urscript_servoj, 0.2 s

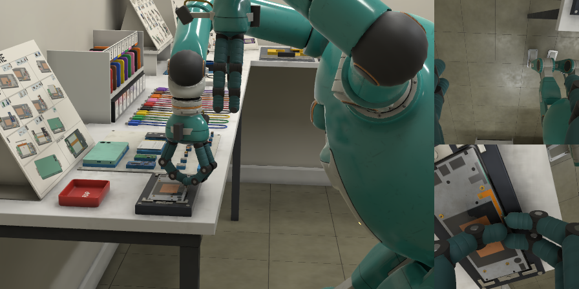R joints 135 27 -97 95 -74 69 111, 422 93 791, -1 0 -100, -95 32 1, 0, tips 0 -8 130, 12 8 131, -12 4 130. L joints 133 117 -64 122 -55 115 -47, 321 382 1038, 0 0 -100, 0 -100 0, 126, tips 0 75 145, 12 -74 147, -12 -74 147. Torso joints 339. Base. Camera 250 1468 1251, 8 -96 -26, -100 -9 2
servoj([2.3626, 0.4685, -1.6970, 1.6581, -1.2945, 1.2105, 1.9324]) # right
rq_move(255) # right
set_thumb([0.000, -0.008, 0.130]) # right
set_index([0.012, 0.008, 0.131]) # right
set_middle([-0.012, 0.004, 0.130]) # right
servoj([2.3157, 2.0504, -1.1118, 2.1273, -0.9665, 1.9999, -0.8239]) # left
rq_move(0) # left
set_thumb([0.000, 0.075, 0.145]) # left
set_index([0.012, -0.074, 0.147]) # left
set_middle([-0.012, -0.074, 0.147]) # left
set_torso([0.339])
set_base([0.000, 0.000, 0.0000])

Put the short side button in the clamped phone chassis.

servoj([2.3565, 0.4652, -1.7014, 1.6571, -1.3009, 1.2048, 1.9341]) # right
set_thumb([0.000, -0.006, 0.129]) # right
set_index([0.012, 0.005, 0.130]) # right
